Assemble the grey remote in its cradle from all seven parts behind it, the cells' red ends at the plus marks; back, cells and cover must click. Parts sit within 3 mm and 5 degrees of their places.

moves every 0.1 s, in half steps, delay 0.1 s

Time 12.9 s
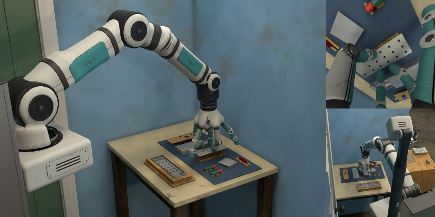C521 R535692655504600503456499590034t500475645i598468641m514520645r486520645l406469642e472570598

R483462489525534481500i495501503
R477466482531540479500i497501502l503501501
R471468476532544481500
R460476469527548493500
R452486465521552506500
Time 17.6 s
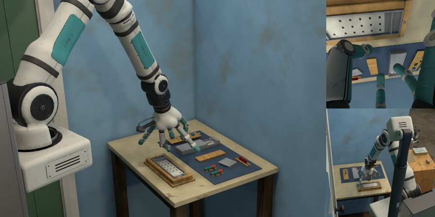C521 R503682646522594525539468586055t500464647i613463629m521528647r479529646l391465632e451538588

R525498593493446485500
R524498591492446484500
R521500588492446484500
R522502583492446482500
R520504571492450484500
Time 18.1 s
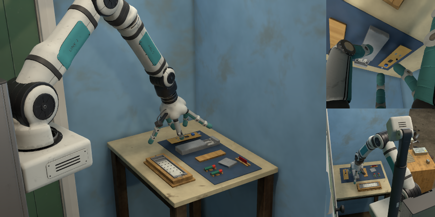C521 R510682671522593529487474596055t500464647i613463629m521528647r479529646l391465632e454548598

R515504556493454485500
R510502535496468489500
R504500513498486494500
R500498500499496498500
hold
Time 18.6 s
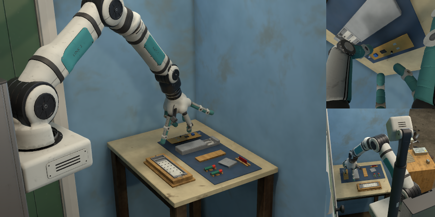C521 R513684684522593531453483586055t500464647i613463629m521528647r479529646l391465632e455556604

hold
hold
R501512516490500508500
R503524533479500518500
R504532537474500522500
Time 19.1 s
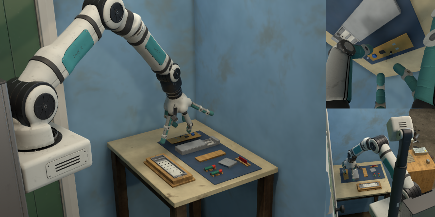C521 R513686687518595526453486587055t500464647i613463629m521528647r479529646l391465632e456559605

R504528530473500520500
R503526520474500517500
R501524515476500517500
R501522508484500514500
R501520502
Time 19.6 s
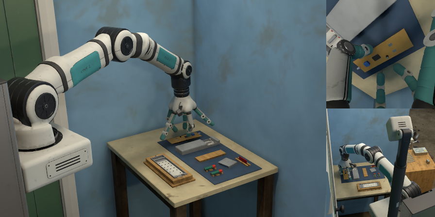C521 R513694693501600502454499589055t500464647i613463629m521528647r479529646l391465632e460585615

R499516496
R499516496
R499514498
hold
hold
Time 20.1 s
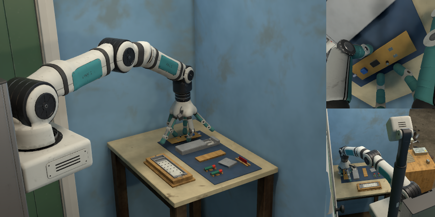C521 R513699693500600500454499589055t500464647i613463629m521528647r479529646l391465632e461594616

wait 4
R499496496
hold
hold
R501498496
hold
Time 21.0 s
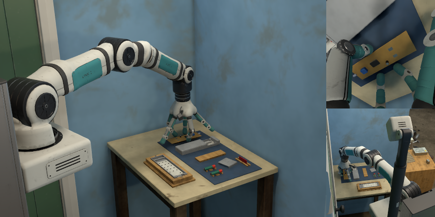C521 R513698693500600501454499589055t500464647i613463629m521528647r479529646l391465632e461594616

Rt500504500m498497500r502498500
R499496498t500505500m497496500r504495500
Rt500505500m497496500r505492500
Rt500505500m497496500r502496500
Rt500505500m497496500r503496500
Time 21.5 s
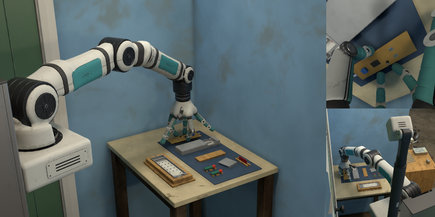C521 R513698693500600501454499589046t500469647i613463629m518525647r482525647l391465632e461594616

Rt500502499m499499499r501499499l497499497
Rt500505497i498501502m498497498r503496498l499499499
Ri496501504l501500501
Rt500505499i495502505m497496499r502496499l502501501
Rt500504499i495502504r502496499l503501502
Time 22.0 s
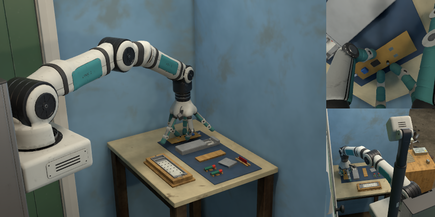C521 R513698693500600501454499589036t500475645i610464632m516522646r485521646l392465633e461594616

Rt500504499i495502504m497496499l504501503
Ri495501504m497496498r503495498l506502505
Rt500505498i494502504m497495498l506502504
R499494496i494502504l506502504
R499480496l505502503
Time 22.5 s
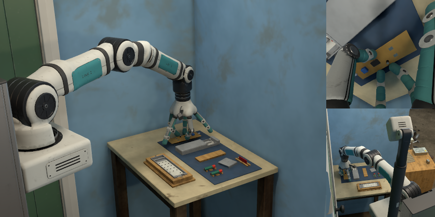C521 R513698693500600501454499589035t500475645i603467638m515521646r485521646l398467639e461594616

R499466496503506497500i494502504l506502504
R500458494510514492500
R496458489520522489500i495501503l505501502
R495460480525528487500
R492462471529532486500
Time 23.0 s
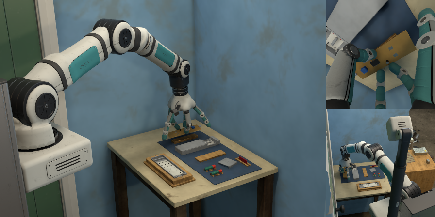C521 R513690692507599510465493594034t500475645i594469643m514520646r485520646l408470644e459579613

R489466461532536487500l503501501
R487470449532540489500
R483478432525546498500
R480484416518550509500
R477492402511554515500
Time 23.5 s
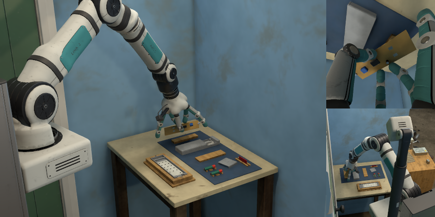C521 R510682680522593530501469595034t500475645i593469644m514520646r486520646l411471645e454554603

R474498393508556516500
R472500387508556516500
R472500387506554517500
R478506398497550522500
R481514413486546528500
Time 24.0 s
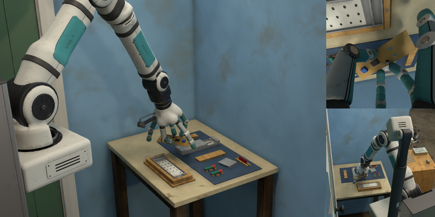C521 R504682653523594526548466581034t500475645i593469644m514520646r486520646l411471645e451540591

R485522425479544530500
R486526435478544529500
R490528444479540526500
R492526456484534520500
R495514474491520510500
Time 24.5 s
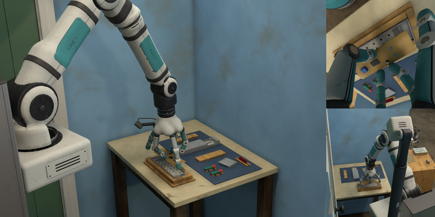C521 R499689632503600503584496553034t500475645i593469644m514520646r486520646l411471645e456542589

R497504491497506503500
hold
hold
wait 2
R501506497
R502516499
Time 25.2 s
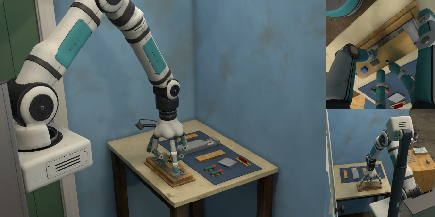C521 R498690630500600500587500549034t500475645i593469644m514520646r486520646l411471645e458543589

R502522499
R499520498
R499510498
hold
hold
